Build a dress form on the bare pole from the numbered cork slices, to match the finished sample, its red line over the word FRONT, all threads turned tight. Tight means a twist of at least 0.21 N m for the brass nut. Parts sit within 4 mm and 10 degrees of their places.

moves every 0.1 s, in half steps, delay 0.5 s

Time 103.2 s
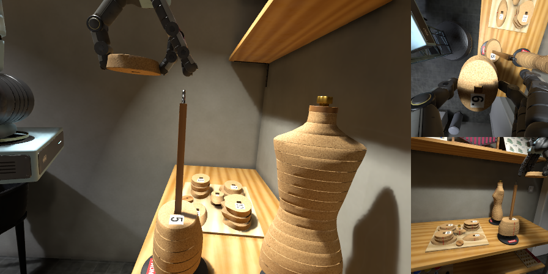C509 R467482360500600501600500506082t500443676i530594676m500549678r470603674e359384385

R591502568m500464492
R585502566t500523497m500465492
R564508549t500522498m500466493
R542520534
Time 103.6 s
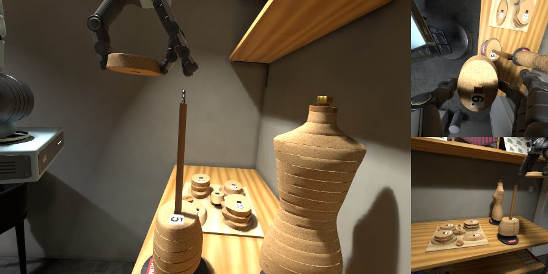C509 R467482360500600500600500506082t500443676i530594676m500549678r470603674e359384385

R523542517
R508558506
R498560500
R498554498m500467493
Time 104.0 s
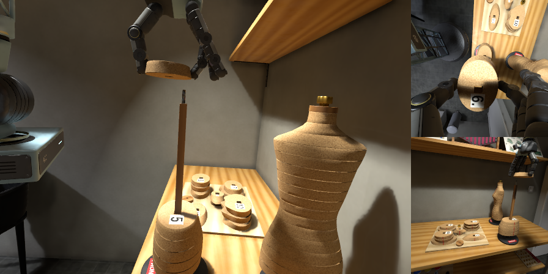C509 R483482372499600500600501506083t500443676i530594676m500550678r470603674e373384389

R498552500496500498500
R500554500490500498500
R500548504476500499500
R498540506466500498500
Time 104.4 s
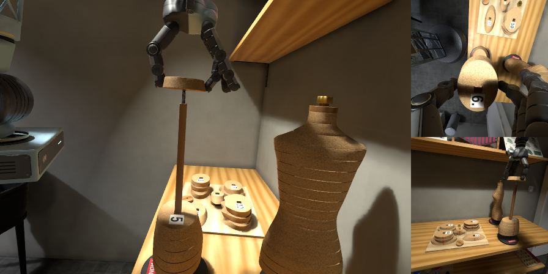C509 R489490377499600500600501506083t500443676i530594676m500550678r470603674e381384392

R500534508460498496500
R498534508458498496500
R500534508456498496500
R502538508458500498500
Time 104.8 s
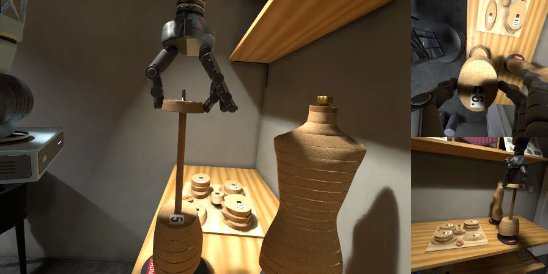C509 R489501377500600497600500505083t500443676i530594676m500550678r470603674e385385393

R500552506462500498500
R500562504468500499500
R500546502480498499500
R500518500m500470494
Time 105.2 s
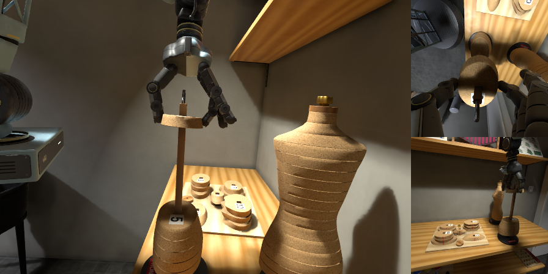C509 R488509377502596472600500506082t500444676i530594676m500549678r470603674e388385396

hold
hold
hold
R498548498
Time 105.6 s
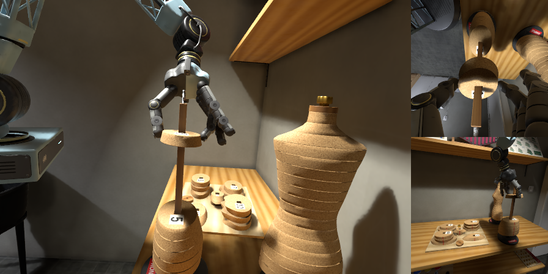C509 R488519378502585448600500505081t500444676i530594676m500548678r470603674e397388404

R498596498
R500624498500500500500
R500620500
R496610500
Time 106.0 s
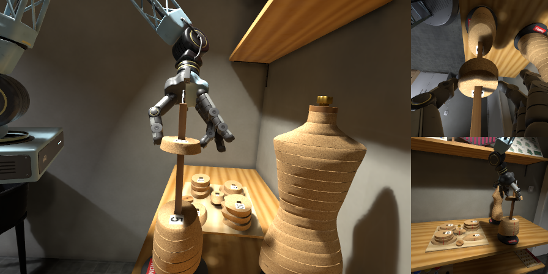C509 R489521378503584445600500506081t500443676i530594676m500548678r470603674e399389406

R498600500
R498582500
R498564500t500516499m500477497r500504497
R498540500t500505500m500492500r500502499
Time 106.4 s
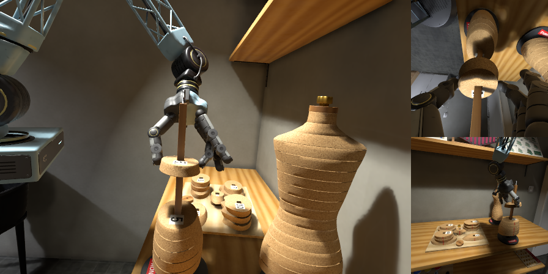C509 R489537378503584445600500506080t500444676i530594676m500548678r470603674e410393412

R498520500t500499500m500500501r500501500
R500512498m500500501
Rt500499500m500499500
Rm500498499r500499500
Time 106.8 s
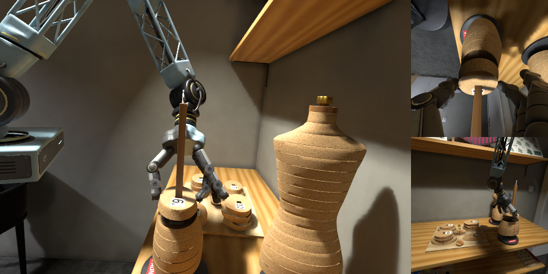C509 R489557378503584445600500506080t500444676i530594676m500548678r470603674e425402420

Rt500497500i500506497m500501499r500504498
R500500500t500491500i500514493m500507499r500510493
Rt500486500i500520489m500513500r500515490
Rt500489500i500519488r500512491
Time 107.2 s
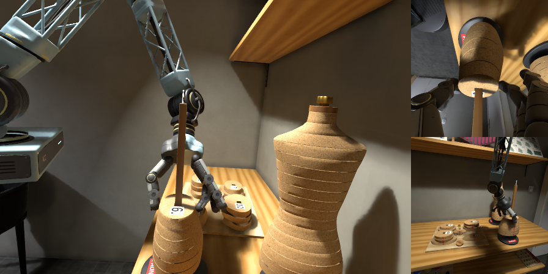C509 R488562378504584445600499506086t500442676i530594676m500552678r470602674e428405423

R500494504t500495500i500514490m500505501r500512491
R499478516t500501499i500510492r500505495
R498462534t500506499i500507494m500498500r500509492
R497452564504500500500t500507500m500497500r500506494
